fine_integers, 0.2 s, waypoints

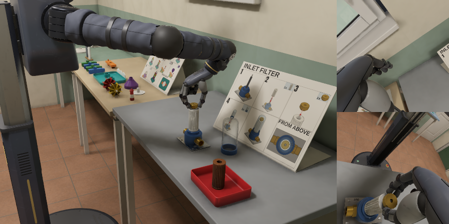R 466 -340 159, 0 1 -100, -84 55 1, 25, tips 15 26 124, 24 66 126, 6 67 125, -10 40 66, -22 39 60. L 554 -93 595, 0 0 -100, -100 0 0, 96, tips 15 12 123, 21 -106 124, 4 -106 125, -13 -107 122, -28 -104 102. Camera -172 -1296 595, 45 81 -38, 87 -49 -1
46624,-33994,15903,-14891,27613,129,2544,1494,2580,12437,2357,6581,12581,627,6666,12494,-980,3983,6600,-2155,3914,5967,55442,-9332,59540,22214,-22213,6,9600,1503,1197,12309,2112,-10565,12424,396,-10619,12530,-1257,-10691,12154,-2817,-10438,10222

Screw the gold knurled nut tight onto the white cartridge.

46641,-34021,15852,-14953,27616,12,0,1793,5573,11237,2157,4932,11981,577,5383,11895,-980,4033,6350,-2055,3914,5767,55396,-9357,59529,22212,-22214,12,9600,1503,1197,12309,2112,-10565,12424,396,-10619,12530,-1257,-10691,12154,-2817,-10438,10222
